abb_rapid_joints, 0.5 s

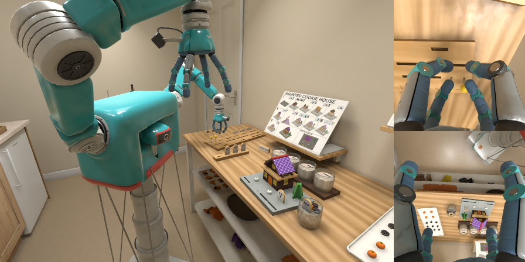R joints 131 62 -81 88 -48 110 151, 372 -194 531, 0 0 -100, 0 100 0, 126, tips 0 -73 123, 72 0 123, 0 72 123, -72 0 123. L joints 32 127 -73 120 -74 44 -82, 217 587 134, 2 3 -100, 12 -99 -3, 28, tips 0 20 123, 20 0 123, 0 -21 123, -20 0 123. Torso joints 468. Base. Camera 549 -662 598, -35 88 -33, 93 35 -5
T_ROB_R: MoveAbsJ [130.7,61.6,-81.4,87.9,-47.9,110.3,151.1], vmax, fine, tool0;
T_ROB_R: g_MoveTo 126.1;
T_ROB_R: Set_thumb [0.0,-72.6,123.2];
T_ROB_R: Set_index [72.4,0.0,123.3];
T_ROB_R: Set_middle [0.0,72.4,123.3];
T_ROB_R: Set_ring [-72.4,0.0,123.3];
T_ROB_L: MoveAbsJ [32.4,126.6,-73.4,120.2,-74.0,43.6,-81.7], vmax, fine, tool0;
T_ROB_L: g_MoveTo 27.6;
T_ROB_L: Set_thumb [0.0,20.4,123.1];
T_ROB_L: Set_index [20.2,0.0,123.5];
T_ROB_L: Set_middle [0.0,-20.6,123.0];
T_ROB_L: Set_ring [-20.2,0.0,122.9];
Set_torso [468.1];
Set_base [0.0,0.0,0.0];

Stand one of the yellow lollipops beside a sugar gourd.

T_ROB_R: MoveAbsJ [130.6,61.7,-81.4,88.1,-47.9,110.2,151.1], vmax, fine, tool0;
T_ROB_L: MoveAbsJ [33.6,123.9,-90.1,105.9,-58.8,35.8,-109.7], vmax, fine, tool0;
T_ROB_L: g_MoveTo 27.7;
T_ROB_L: Set_index [20.7,0.0,123.7];
T_ROB_L: Set_middle [0.0,-20.7,123.0];
T_ROB_L: Set_ring [-20.3,0.0,122.9];
Set_base [-0.2,0.0,0.0];
